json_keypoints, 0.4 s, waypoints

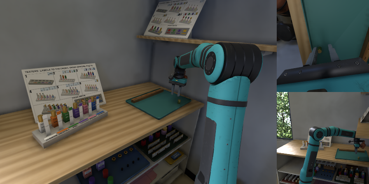R 705 -266 91, 0 1 -100, 84 54 0, 36. Camera -93 339 488, 86 -34 -38, -35 -94 5
{"arm": {"points": [704.7, -266.9, 210.5, 681.0, -280.8, 90.4, 728.1, -250.7, 90.6]}}

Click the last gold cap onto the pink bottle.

{"arm": {"points": [703.1, -309.4, 180.7, 679.3, -324.3, 60.8, 726.4, -294.2, 60.7]}}
